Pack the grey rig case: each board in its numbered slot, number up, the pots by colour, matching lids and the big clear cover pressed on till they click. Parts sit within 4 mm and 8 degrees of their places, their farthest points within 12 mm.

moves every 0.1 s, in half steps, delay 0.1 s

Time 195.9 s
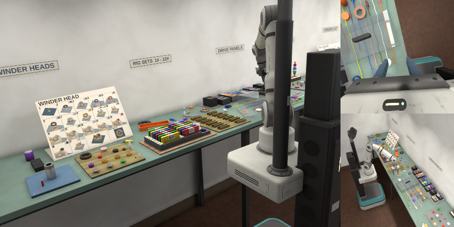C516 R633584654531594516546500411051e606491559

B499504609
B498505614
R500500500 B499506617
R496500499 B499507619
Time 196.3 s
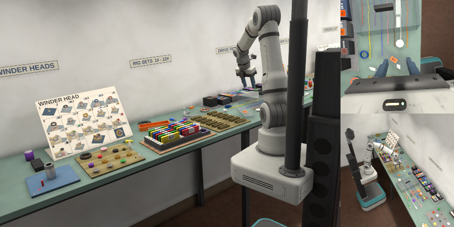C516 R604584656526594523565501424051e597491558

B499508621
B499510621
B498510623
B498511623
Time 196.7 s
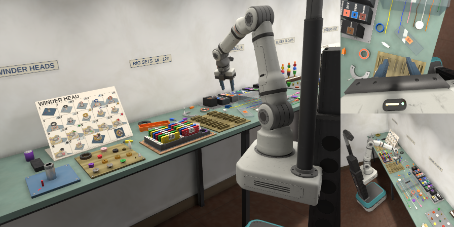C516 R570584650520594529582500442051e589491554

B501514619
B501513617
B500513613
B503517601
